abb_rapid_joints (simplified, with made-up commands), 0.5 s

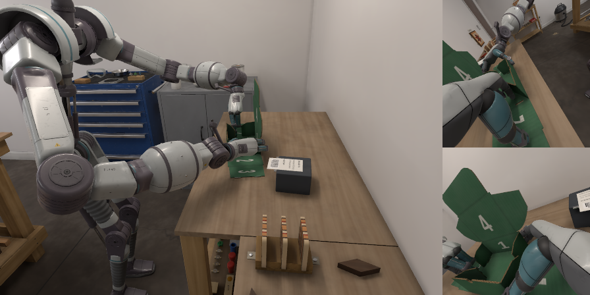R joints 42 49 -55 100 77 -15 46, 671 -85 44, 2 88 -47, 100 -2 1, 119, tips 22 -20 148, 30 138 149, 6 136 151. L joints 59 42 -57 92 90 -70 -54, 646 131 33, 0 0 -100, 1 100 0, 60, tips 22 -4 153, 22 -113 155, 9 -55 93. Torso joints 552. Base. Camera 584 -1106 559, -1 89 -45, 100 -2 -6
T_ROB_R: MoveAbsJ [41.7,49.4,-55.1,100.2,77.4,-15.3,46.3], v10, fine, tool0;
T_ROB_R: g_MoveTo 119.0;
T_ROB_R: Set_thumb [22.2,-19.8,148.3];
T_ROB_R: Set_index [30.4,138.2,148.8];
T_ROB_R: Set_middle [6.4,135.9,151.0];
T_ROB_L: MoveAbsJ [59.2,42.1,-57.3,92.0,90.0,-69.7,-54.4], v10, fine, tool0;
T_ROB_L: g_MoveTo 59.5;
T_ROB_L: Set_thumb [21.6,-3.7,153.1];
T_ROB_L: Set_index [21.8,-112.7,154.8];
T_ROB_L: Set_middle [8.7,-54.6,93.2];
Set_torso [552.2];
Set_base [0.0,0.0,0.0];

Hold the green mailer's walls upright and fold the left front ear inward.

T_ROB_R: MoveAbsJ [41.7,49.4,-55.2,100.1,77.5,-15.2,46.2], v10, fine, tool0;
T_ROB_R: Set_thumb [22.7,-21.3,146.9];
T_ROB_R: Set_index [30.6,139.5,147.2];
T_ROB_R: Set_middle [6.5,138.1,148.6];
T_ROB_L: MoveAbsJ [53.8,50.3,-48.4,89.0,102.5,-67.3,-74.1], v300, fine, tool0;
T_ROB_L: g_MoveTo 66.4;
T_ROB_L: Set_thumb [21.5,2.6,153.1];
T_ROB_L: Set_index [21.2,-118.5,154.8];
T_ROB_L: Set_middle [8.7,-54.7,93.4];
Set_base [-0.1,0.0,0.0];
